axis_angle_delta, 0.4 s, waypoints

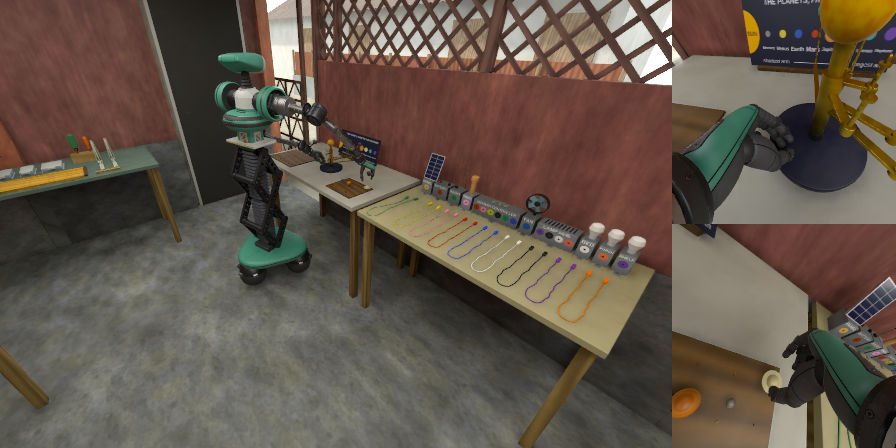R 325 -676 878, -1 0 -100, 89 -46 -1, 34, tips 15 13 124, 15 80 125, 6 43 74, -10 40 66, -22 39 59. L 454 -198 840, 13 -52 -85, -97 -26 0, 6, tips 15 -36 124, 24 -57 125, 6 -58 125, -10 -41 66, -22 -39 60. Base. Camera -1255 -1616 1659, 68 51 -53, 60 -80 -1

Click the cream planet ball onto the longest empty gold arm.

right position: -0.9 -1.2 -0.6; rotation: 0.90 0.43 0.07 0.4; thumb: 0.0 0.0 0.0; index: 0.0 0.1 0.0; middle: 0.0 0.0 -0.1; ring: 0.0 0.0 0.0; little: 0.1 -0.1 -0.1
left position: -0.1 0.3 -1.2; rotation: 0.69 0.70 0.19 1.2; gripper: 1.2; thumb: 0.1 0.0 0.1; index: 0.0 0.0 0.1; middle: 0.0 -1.2 0.5; ring: 0.0 0.0 0.0; little: 0.0 0.0 0.0
base: 0.1 0.0 0.0
